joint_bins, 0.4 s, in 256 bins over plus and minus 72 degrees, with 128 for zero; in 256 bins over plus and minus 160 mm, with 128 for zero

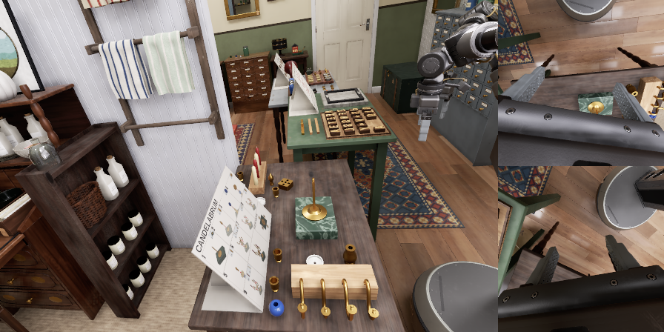R joints 153 41 -115 138 -67 44 120, 339 -260 282, 0 0 -100, -91 42 0, 76. L joints 157 5 -119 109 -43 56 -159, 383 41 347, 0 0 -100, 0 100 0, 110. Torso joints 579. Base. Camera 467 994 780, 46 -73 -51, -88 -45 -15

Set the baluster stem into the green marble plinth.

128 128 128 128 128 128 128 176 128 128 128 128 128 128 128 255 128 214 128 128
